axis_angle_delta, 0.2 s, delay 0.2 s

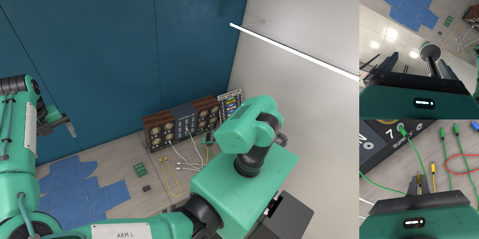R 504 -460 64, 37 -34 -86, -68 -74 0, 11. L 527 398 780, 0 0 -100, 0 -100 0, 110. Base. Camera -34 391 1283, 50 -50 -70, -70 -71 1

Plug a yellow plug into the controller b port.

right position: 2.5 2.9 9.2; rotation: 0.04 0.07 1.00 12.8; gripper: 0.0
left position: 0.1 -0.1 0.0
base: 0.0 0.0 0.0
